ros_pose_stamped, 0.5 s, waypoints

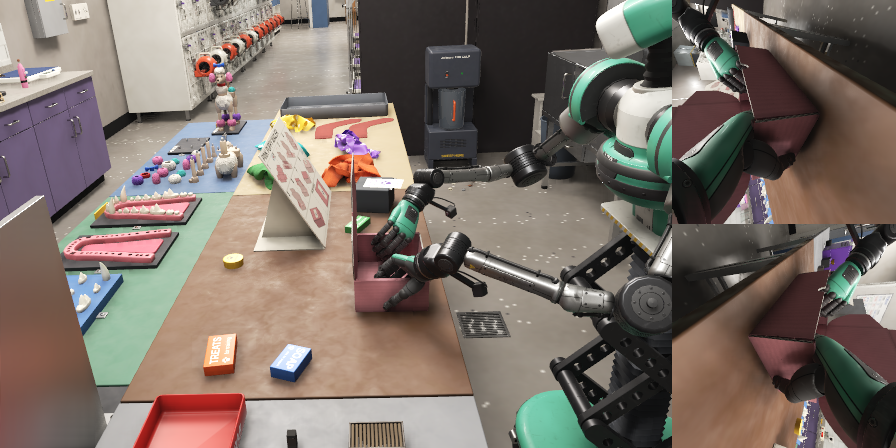R 598 -118 825, 67 -5 -74, 2 100 -4, 4, tips 19 38 123, 21 57 124, 4 57 125, -12 58 121, -27 58 109. L 604 112 825, 68 3 -73, 3 100 6, 4, tips 18 -37 123, 20 -56 124, 4 -56 125, -13 -55 120, -27 -56 108. Base. Camera 663 1177 1476, 4 -92 -40, -100 -2 -5
right_pose: {position: {x: 0.5982, y: -0.1177, z: 0.8247}, orientation: {x: 0.004, y: 0.932, z: -0.023, w: 0.362}}
right_gripper: {position: 0.0039}
right_thumb: {thumb_x: 0.0188, thumb_y: 0.0384, thumb_z: 0.1232}
right_index: {index_x: 0.0210, index_y: 0.0573, index_z: 0.1242}
right_middle: {middle_x: 0.0038, middle_y: 0.0572, middle_z: 0.1250}
right_ring: {ring_x: -0.0124, ring_y: 0.0579, ring_z: 0.1207}
right_little: {little_x: -0.0268, little_y: 0.0577, little_z: 0.1092}
left_pose: {position: {x: 0.6043, y: 0.1120, z: 0.8249}, orientation: {x: 0.024, y: 0.931, z: 0.023, w: 0.365}}
left_gripper: {position: 0.0041}
left_thumb: {thumb_x: 0.0179, thumb_y: -0.0369, thumb_z: 0.1232}
left_index: {index_x: 0.0204, index_y: -0.0560, index_z: 0.1241}
left_middle: {middle_x: 0.0044, middle_y: -0.0560, middle_z: 0.1249}
left_ring: {ring_x: -0.0129, ring_y: -0.0551, ring_z: 0.1199}
left_little: {little_x: -0.0269, little_y: -0.0565, little_z: 0.1084}
base: {forward: 0.0000, left: 0.0000, turn_left: 0.000}

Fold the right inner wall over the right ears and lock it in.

right_pose: {position: {x: 0.6114, y: -0.1190, z: 0.8180}, orientation: {x: -0.007, y: 0.926, z: -0.017, w: 0.376}}
right_gripper: {position: 0.0000}
right_thumb: {thumb_x: 0.0179, thumb_y: 0.0502, thumb_z: 0.1183}
right_index: {index_x: 0.0210, index_y: 0.0522, index_z: 0.1222}
right_middle: {middle_x: 0.0038, middle_y: 0.0530, middle_z: 0.1229}
right_ring: {ring_x: -0.0123, ring_y: 0.0578, ring_z: 0.1205}
right_little: {little_x: -0.0269, little_y: 0.0583, little_z: 0.1092}
left_pose: {position: {x: 0.6154, y: 0.1116, z: 0.8199}, orientation: {x: 0.020, y: 0.928, z: 0.018, w: 0.371}}
left_gripper: {position: 0.0000}
left_thumb: {thumb_x: 0.0188, thumb_y: -0.0501, thumb_z: 0.1192}
left_index: {index_x: 0.0203, index_y: -0.0521, index_z: 0.1231}
left_middle: {middle_x: 0.0042, middle_y: -0.0532, middle_z: 0.1235}
left_ring: {ring_x: -0.0124, ring_y: -0.0543, ring_z: 0.1192}
left_little: {little_x: -0.0269, little_y: -0.0575, little_z: 0.1084}
base: {forward: -0.0002, left: 0.0000, turn_left: 0.000}
